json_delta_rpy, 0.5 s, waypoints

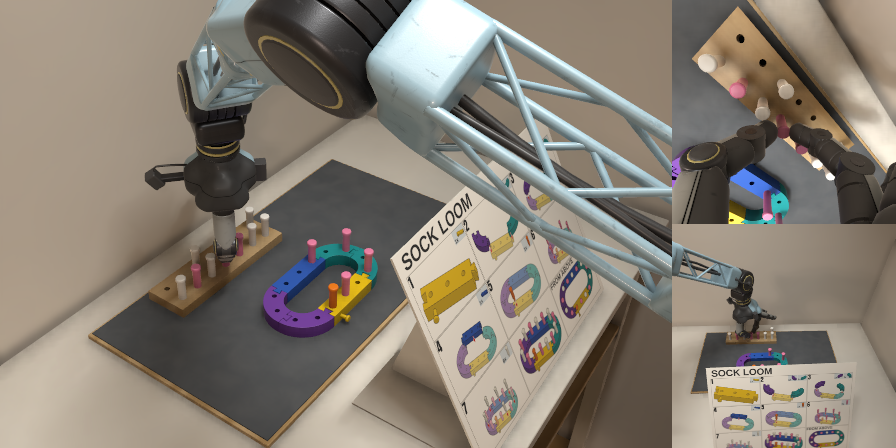R 889 -192 72, 9 -9 -99, 70 -70 13, 11, tips 0 -19 176, 30 124 157, 0 15 178, -30 125 157. Base. Camera 205 522 823, 45 -67 -59, -82 -57 2

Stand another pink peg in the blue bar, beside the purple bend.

{"arm": {"position": {"x": -4.3, "y": -1.1, "z": 27.3}, "rotation": {"roll": 0.0, "pitch": 0.0, "yaw": -2.5}, "grip": 0.00, "thumb": {"thumb_x": 0.0, "thumb_y": 10.4, "thumb_z": -4.7}, "index": {"index_x": 0.0, "index_y": -14.8, "index_z": 11.8}, "middle": {"middle_x": 0.0, "middle_y": -16.5, "middle_z": -6.8}, "ring": {"ring_x": 0.0, "ring_y": -14.9, "ring_z": 11.8}}}
